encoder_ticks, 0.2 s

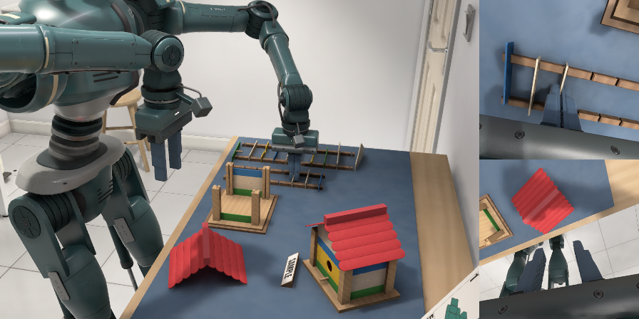R joints 126 54 -120 126 -73 79 -115, 356 -211 1079, 0 0 -100, 0 -100 0, 40. L joints 85 47 -113 98 -99 64 -26, 451 237 866, 1 0 -100, -99 -17 -1, 1. Torso joints 460. Base. Camera 813 -945 1513, -36 82 -44, 92 39 -1
3480,2664,683,3484,1213,2942,740,40,3012,2579,765,3163,926,2779,1751,1,460,0,0,2048

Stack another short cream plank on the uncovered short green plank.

3480,2664,683,3485,1213,2942,740,40,3016,2582,767,3167,927,2782,1752,0,460,0,0,2048
